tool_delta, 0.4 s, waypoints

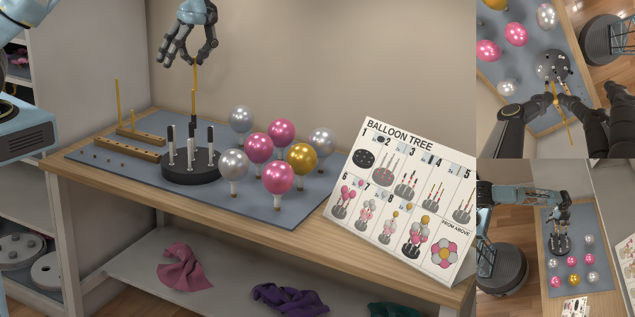R -127 536 1818, -10 99 -4, -88 -10 -46, 3, tips 0 -15 175, 30 97 176, 0 11 177, -30 95 177. Camera 910, 0 43 90, 100 0 0

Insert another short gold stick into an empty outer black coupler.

R563482533500501500497t500520491i500500500m500470483r500500500
